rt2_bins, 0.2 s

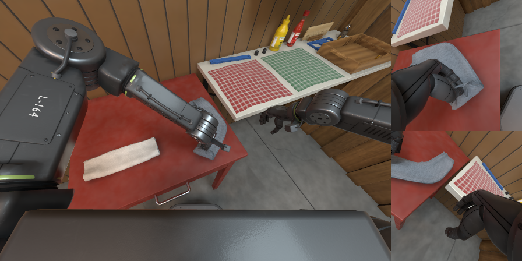R 424 -275 905, -8 -4 -100, 90 42 -9, 39, tips 12 14 104, 18 65 105, 3 66 106, -10 66 102, -24 68 92. L 363 -45 845, -25 13 -96, -88 39 28, 1, tips 13 -35 102, 17 -49 105, 3 -49 104, -10 -46 102, -23 -47 92. Base. Head 0 57. Camera 123 -2 1348, 54 0 -84, 0 -100 0

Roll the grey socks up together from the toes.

0 128 128 128 128 128 128 130 128 128 128 128 128 128 128 128 128 128 128 128 128 128 128 136 124 122 134 141 129 255 128 128 128 128 128 128 128 128 128 128 129 128 128 128 128 128 128 128 128 128
